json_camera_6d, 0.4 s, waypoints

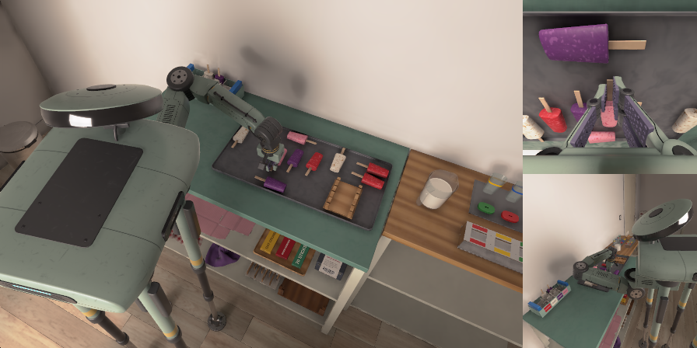R 43 -32 1396, 8 43 90, -90 -35 25, 9. Base. Camera 1124, 2 -61 -79
{"arm": {"position": [0.043, -0.032, 1.396], "rotation": [-0.424, 0.829, -0.364, -0.902, -0.351, 0.252], "gripper": 0.009}, "base": [0.000, 0.000, 0.000]}

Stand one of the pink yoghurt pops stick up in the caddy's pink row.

{"arm": {"position": [0.028, -0.088, 1.382], "rotation": [-0.699, 0.658, -0.280, -0.706, -0.569, 0.422], "gripper": 0.007}, "base": [0.000, 0.000, 0.000]}
